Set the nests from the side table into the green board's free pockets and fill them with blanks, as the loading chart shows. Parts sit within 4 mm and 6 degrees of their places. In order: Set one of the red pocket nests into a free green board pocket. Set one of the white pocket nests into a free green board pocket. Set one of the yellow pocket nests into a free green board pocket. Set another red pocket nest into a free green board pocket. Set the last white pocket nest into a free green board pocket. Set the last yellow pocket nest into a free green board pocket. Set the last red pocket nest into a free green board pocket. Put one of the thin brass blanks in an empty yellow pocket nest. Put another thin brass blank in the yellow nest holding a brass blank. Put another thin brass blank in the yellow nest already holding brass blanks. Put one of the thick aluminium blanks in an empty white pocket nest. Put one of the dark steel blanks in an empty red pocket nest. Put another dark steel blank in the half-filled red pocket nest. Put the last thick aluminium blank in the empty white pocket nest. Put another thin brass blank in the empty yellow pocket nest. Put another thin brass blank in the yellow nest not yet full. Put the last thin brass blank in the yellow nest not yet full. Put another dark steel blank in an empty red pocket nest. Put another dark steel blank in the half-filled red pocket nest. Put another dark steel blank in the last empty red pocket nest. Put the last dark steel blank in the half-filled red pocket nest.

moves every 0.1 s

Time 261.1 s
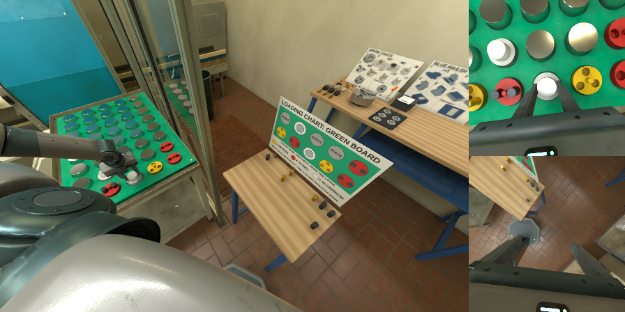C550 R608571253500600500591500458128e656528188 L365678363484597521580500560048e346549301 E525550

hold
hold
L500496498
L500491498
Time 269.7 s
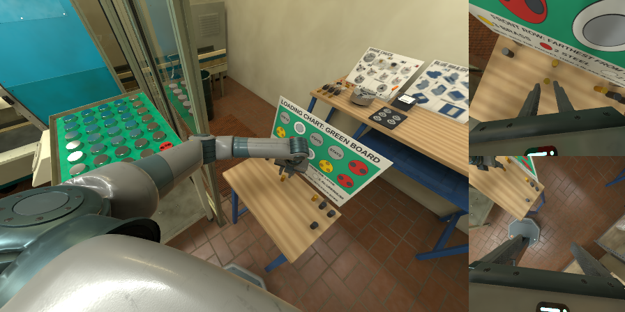C551 R607571253500600500591500458128e655528188 L559671361510597524592500461034e467606345 E525550

L502526507
L501525506
L500521505
L500516504
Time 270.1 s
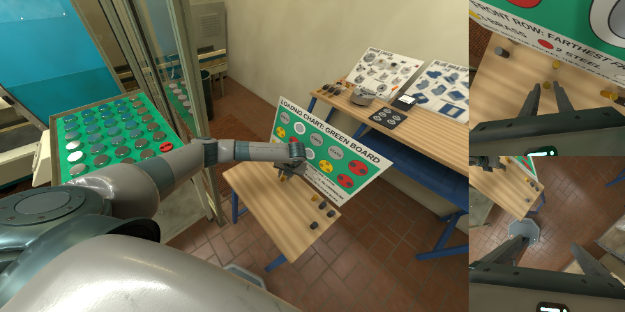C551 R607571253500600500591500458128e655528187 L560680363510597523592500461034e469608343 E525550

L500510503
L500506501
hold
hold
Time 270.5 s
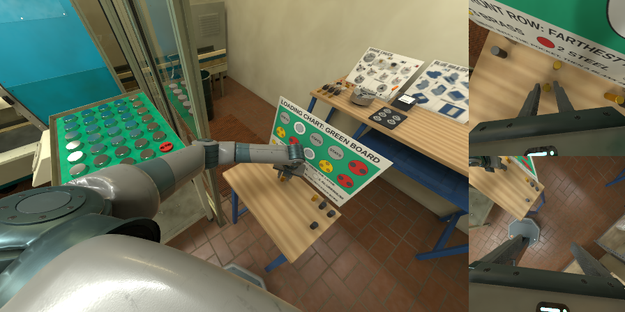C551 R607571253500600500591500458128e655528187 L561684364510597524592500461034e469610342 E525550

hold
L499499499500500500466
hold
hold
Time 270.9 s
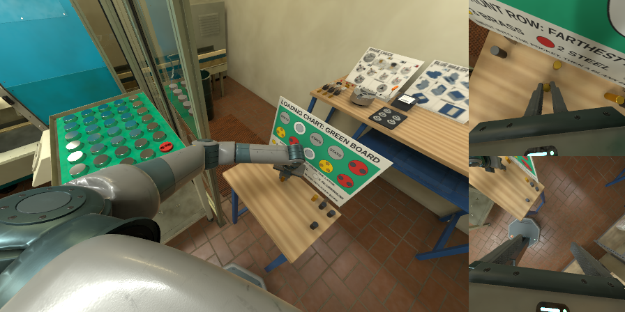C551 R607571253500600500591500458128e655528187 L561684364510597524592500461019e469610342 E525550

L499499500
L499498500
L498494499
L498489499
L498480498
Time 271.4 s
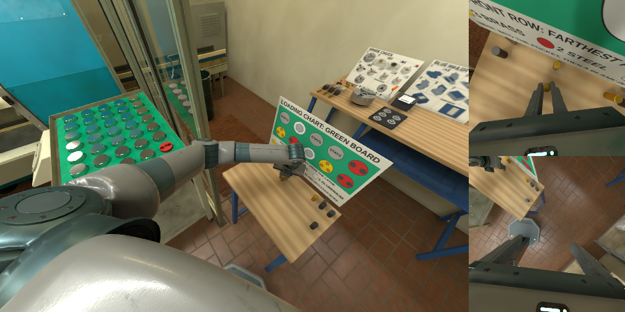C551 R607571253500600500591500458128e655528187 L561683364510597524592500461019e469609342 E525550

L498473498
L498467497
L497467497
L497471497
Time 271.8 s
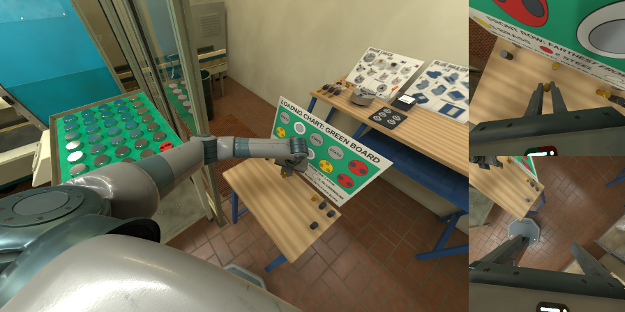C551 R607571253500600500591500458128e655528187 L560674363510597524592500461019e468606345 E525550

L498478498e501488507
L498486499e502491505
hold
hold
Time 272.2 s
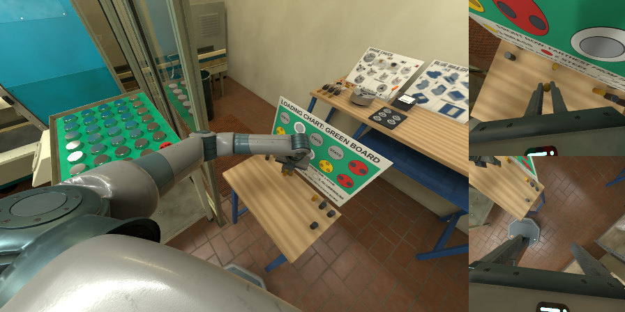C551 R607571253500600500591500458128e655528187 L560668363510597524592500461019e468603346 E525550

hold
hold
L498494499
L495489498
L487482497
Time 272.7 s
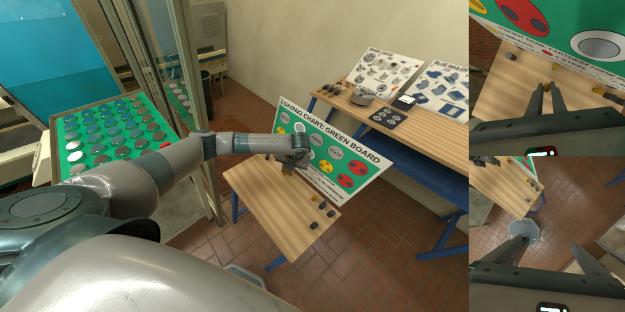C551 R607571253500600500591500458128e655528187 L560667362510597524592500461019e468603347 E525550

L476479495500499500500
L460481492500496500500
L445485489500494500500
L434491487500492500500
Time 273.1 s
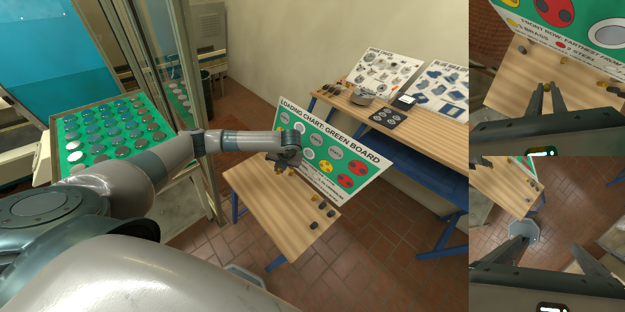C551 R607571253500600500591500458128e655528187 L547661360510596524593500464019e458603349 E525550

L428495486500490500500e441505502
L425499486500489501500e439504499
L425500486500489501500e438503496
L424500486499488501500e437502493
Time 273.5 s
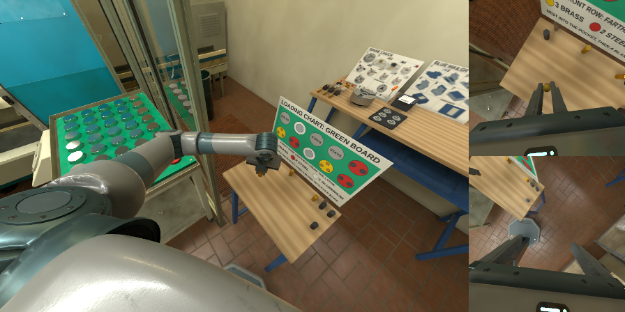C551 R607571253500600500591500458128e656528187 L525660356507596526597500475019e439604349 E525550

L424500487499488501500e436500491
L423500487499488501500e434498488
L424500488500488500500e434494486
L423500489500487500500
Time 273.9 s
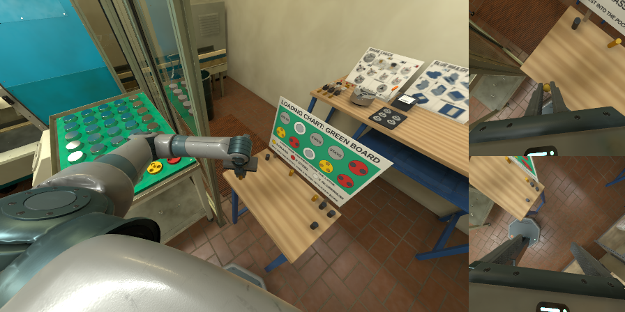C551 R607571253500600500591500458128e656528187 L501661352504596526599499488019e417604346 E525550

L423500490500487500500
L423499492500487501500
L424499493500487501500
L424500496500487501500
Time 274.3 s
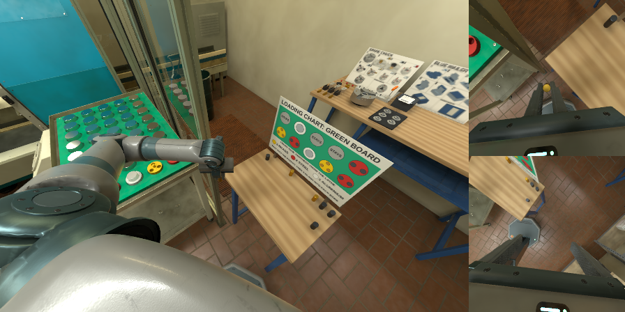C551 R607571253500600500591500458128e656528187 L476661350499596526600500503019e395599339 E525550

L424500499499487500500
L424499503499487500500e436458470
L425499507500487500500e440453469
L426498512500487500500
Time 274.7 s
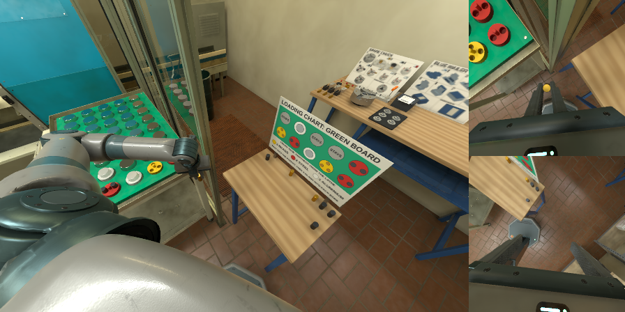C551 R608571253500600500591500458128e656528187 L455661351496597526599500516019e374587329 E525550

L426499516500487501500
L428498522500487500500
L429499525500487500500
L430498529500487500500
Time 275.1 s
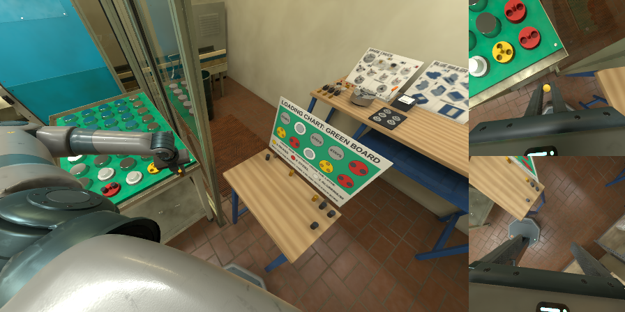C550 R608571253500600500591500458128e656528188 L430661358492597524595500532019e359572319 E525550

L431498531501488500500
L433498533501488500500
L434498534501489501500
L435498536501489501500
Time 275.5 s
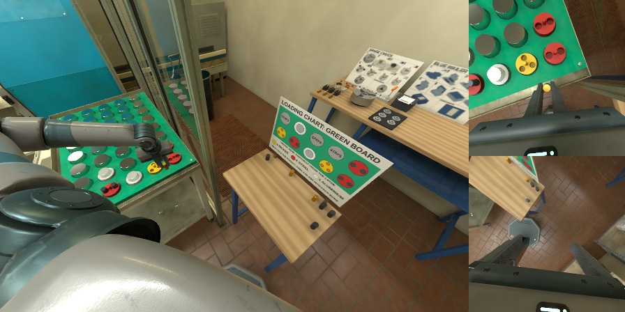C550 R608571253500600500591500458128e656528188 L408661369489597523590500544019e353560312 E525550

L435499537500489501500
L439503535500490500500
L445508532500492500500
L457514525501495500500
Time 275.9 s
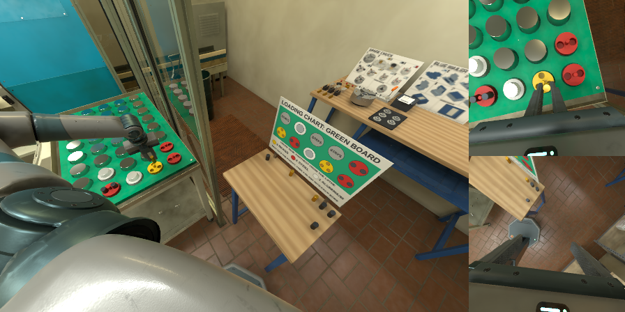C551 R608571253500600500591500458128e656528188 L391662379487597521585500552019e351556309 E525550

L469519518
L483520510
L492517504
L498511500
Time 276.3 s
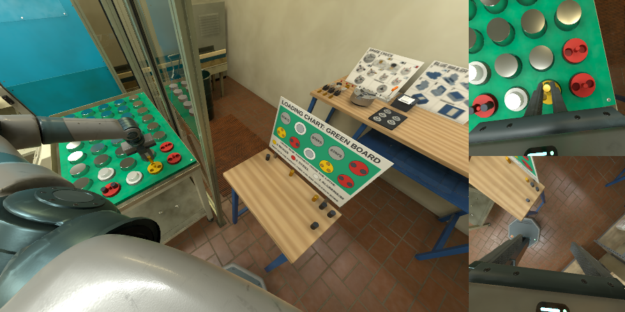C551 R608571253500600500591500458128e656528187 L383669384486597522584500554019e352558310 E525550

hold
hold
hold
L500498499
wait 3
L502498499
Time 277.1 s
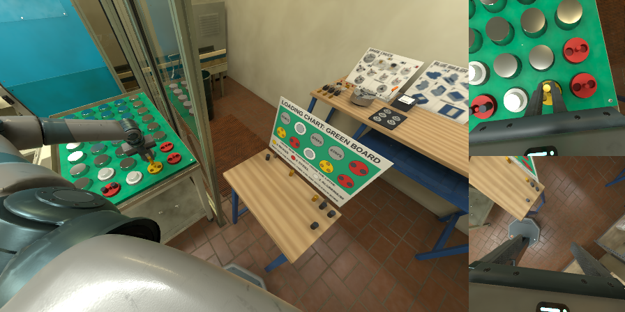C551 R608571253500600500591500458128e656528188 L383670384486597522584500554019e352559311 E525550

hold
L502498498
hold
hold
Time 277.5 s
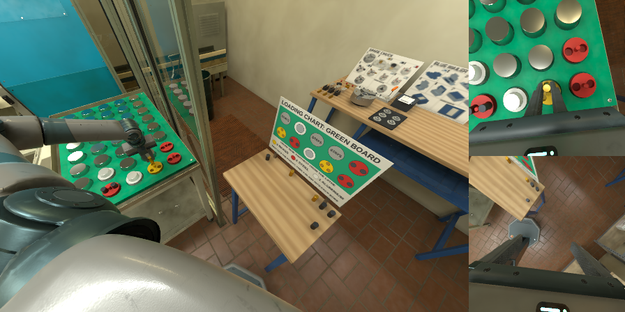C551 R608571253500600500591500458128e656528188 L383670384486597522584500554019e352559311 E525550

hold
L499501499
L499504499
L499506499
L499506499
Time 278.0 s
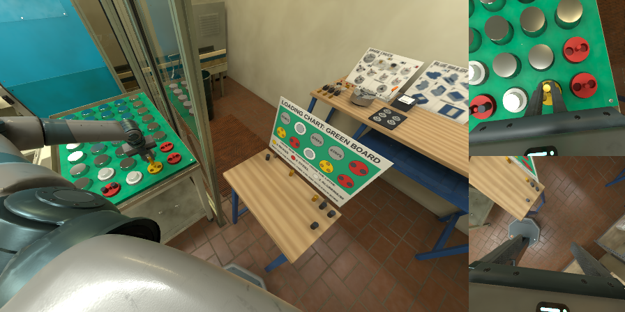C551 R608571253500600500591500458128e656528188 L383671384486597522584500554019e352560311 E525550

L499505499
L500505499
L500504499
L500504499
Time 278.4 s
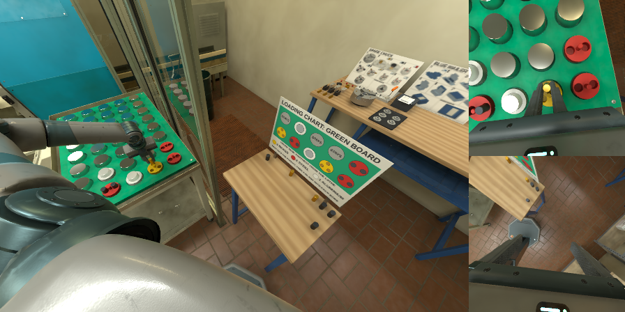C551 R608571253500600500591500458128e656528187 L383673384486597522584500554019e352561311 E525550

L500505499
L500506499
L500507499
L500507498
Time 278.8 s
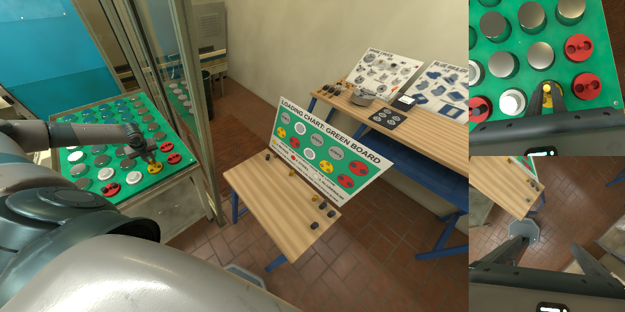C551 R608571253500600500591500458128e656528188 L383676385486597522584500554019e353562312 E525550

L500506498
L500505499
L500503499
hold
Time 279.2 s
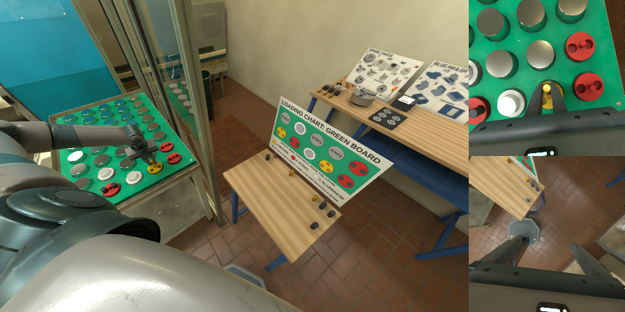C551 R608571253500600500591500458128e656528188 L383678385486597522584500554019e353564312 E525550

hold
hold
L500501499500499500514
L500501499500499500509
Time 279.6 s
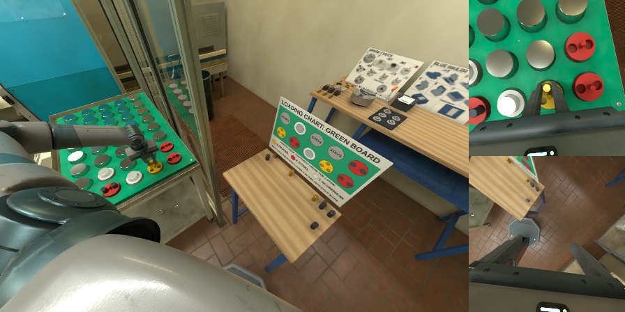C550 R608571253500600500591500458128e656528188 L383678385486597522584500555032e353564312 E525550

hold
L500499499500500500500
hold
L501494498
L501488498
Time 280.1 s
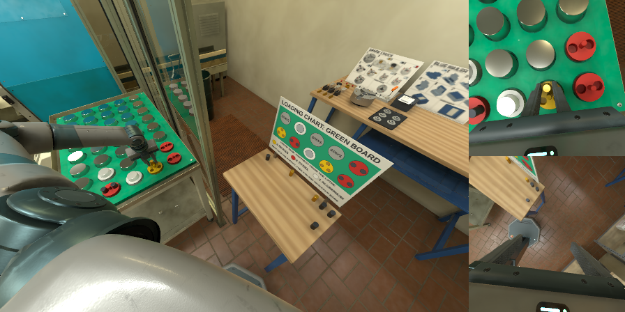C551 R608571253500600500591500458128e656528188 L383678384486597522584500555028e353564312 E525550

L501477499
L502469498
L509467493500501500500
L518470487500502500500
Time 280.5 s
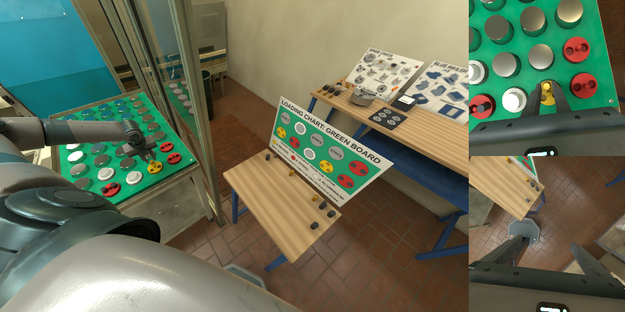C551 R608571253500600500591500458128e656528187 L383672384486597522584500555028e352559311 E525550

L534477478500506500500
L546483472501509500500
L557490467501513500500
L562495465501514500506
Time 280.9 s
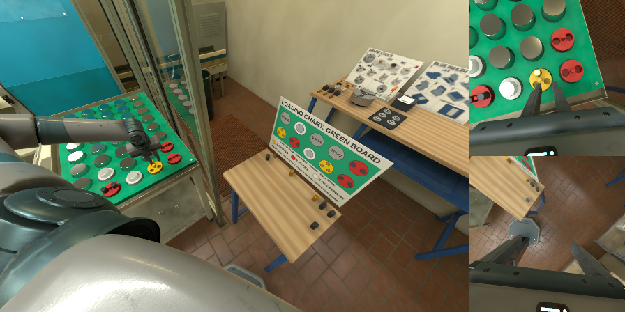C550 R608571253500600500591500458128e656528188 L396664377487596524588500547028e351557310 E525550

L566498464501516500500
L567499465501517501500
L568499465501518501500e514529517
L569499467501518500500
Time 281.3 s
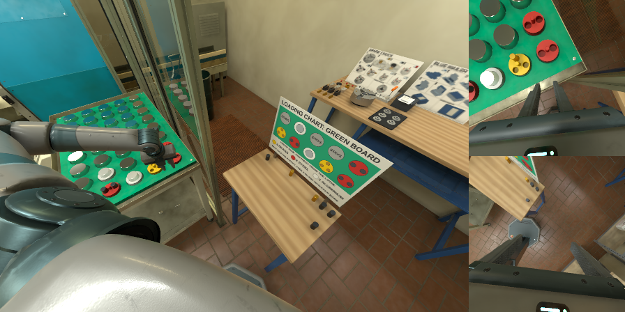C550 R608571253500600500591500458128e656528188 L415664367491596526594500533034e354564313 E525550

L570498470502518500500
L571499472502518500500
L573499475502519500500
L574499478501519500500
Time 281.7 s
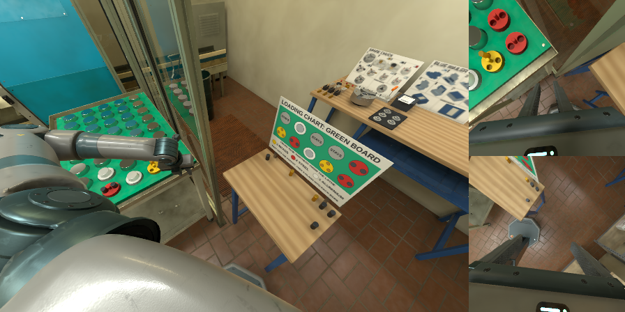C550 R608571253500600500591500458128e656528188 L440664356497595530599500510034e362577321 E525550

L575499483501519500500e547546531
L575499487501519500500
L576499492502519500500
L576498496502519500500
